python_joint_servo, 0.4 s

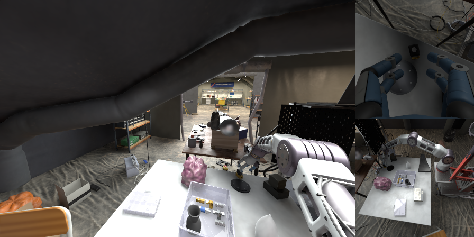R joints 8 61 52 19 44 48, 1162 -66 825, 42 17 -89, 38 -93 1, 48, tips 19 -32 147, 18 32 147, -18 32 147, -18 -32 147. Torso joints 310. Base. Camera 332 212 1336, 95 23 -21, 24 -97 0
arm.servo_j([0.144, 1.066, 0.911, 0.331, 0.775, 0.845])
arm.gripper.move(0.048)
arm.move_thumb(0.019, -0.032, 0.147)
arm.move_index(0.018, 0.032, 0.147)
arm.move_middle(-0.018, 0.032, 0.147)
arm.move_ring(-0.018, -0.032, 0.147)
torso.move(0.310)
base.move(0.000, 0.000, 0.000)

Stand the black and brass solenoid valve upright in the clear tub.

arm.servo_j([0.145, 1.240, 0.677, 0.353, 0.883, 0.721])
arm.gripper.move(0.047)
arm.move_index(0.018, 0.031, 0.146)
